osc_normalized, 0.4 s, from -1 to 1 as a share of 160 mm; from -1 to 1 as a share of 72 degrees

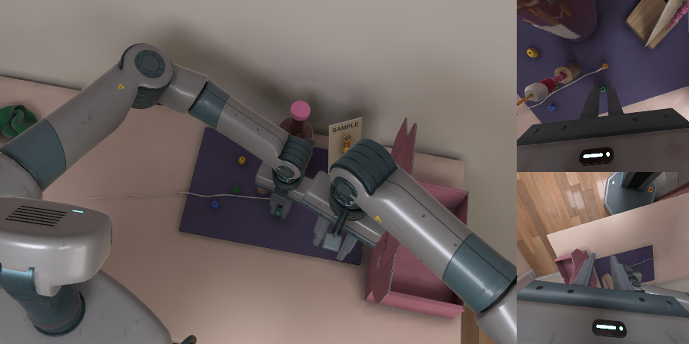R 417 -236 416, 0 0 -100, 0 100 0, 36. L 590 -64 37, 0 0 -100, 18 -98 0, 16. Base. Camera -25 -303 1411, 43 22 -88, 55 -83 7

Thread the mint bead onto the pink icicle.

[0.000, 0.000, 0.000, 0.000, 0.000, 0.000, 0.44, 0.004, 0.006, 0.555, -0.003, 0.005, 0.000, 0.80, 0.000, 0.000, 0.000]
